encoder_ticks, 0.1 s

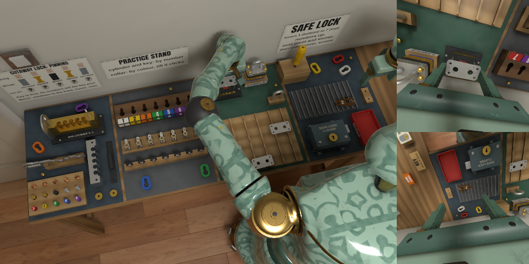R joints 111 55 -91 118 141 -118 103, 421 -241 248, 0 -1 -100, 0 100 -1, 84. L joints 102 24 -113 65 128 -85 62, 600 200 97, 0 -1 -100, 0 100 -1, 75. Torso joints 322. Base. Camera -15 434 1258, 35 -7 -93, -21 -98 0
3313,2673,1015,3386,3654,703,3220,84,3207,2326,757,2785,3506,1077,2756,75,322,0,0,2048

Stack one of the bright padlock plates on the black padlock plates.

3314,2674,1015,3387,3654,703,3220,84,3191,2322,753,2777,3492,1098,2747,66,322,0,0,2048
